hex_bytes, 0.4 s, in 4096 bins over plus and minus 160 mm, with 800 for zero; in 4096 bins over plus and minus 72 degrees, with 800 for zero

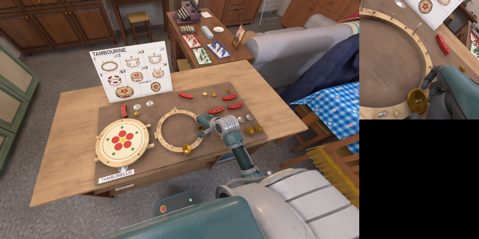R 123 649 349, 0 100 0, -43 0 90, 29, tips 16 16 107, 17 77 108, 6 43 68, -10 41 60, -21 41 55. Base. Camera 680, 0 84 54, 100 0 0

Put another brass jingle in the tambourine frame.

6A36F15868018038B8AAB8008008008008008008007FE8328017FF8147FD7FF813800800800
